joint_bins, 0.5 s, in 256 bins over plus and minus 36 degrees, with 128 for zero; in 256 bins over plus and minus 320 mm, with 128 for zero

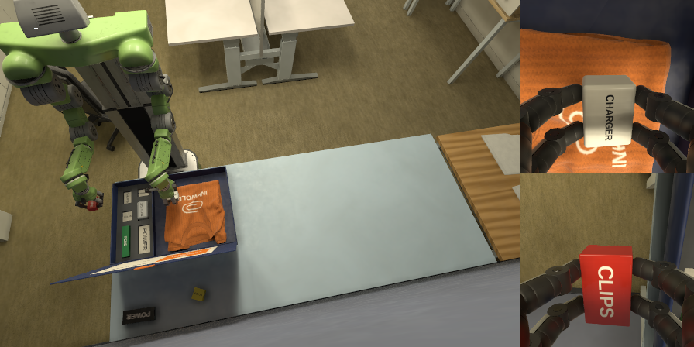R joints -6 -29 52 91 109 146 33, 400 -215 128, 5 -19 -98, 0 98 -19, 35, tips 18 -25 146, 18 26 146, -18 26 146, -18 -25 146. L joints -4 -31 74 63 53 -138 57, 430 170 130, -3 0 -100, -100 0 3, 37, tips 18 27 146, 18 -26 146, -18 -26 146, -18 27 146. Torso joints 747. Base. Camera 983 483 1459, -41 9 -91, 18 98 2

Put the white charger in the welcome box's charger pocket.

128 128 128 128 128 128 128 41 128 128 128 128 128 128 128 128 128 128 128 128 128 128 128 128 128 128 128 45 128 128 128 128 128 128 128 128 128 128 128 128 128 116 98 128
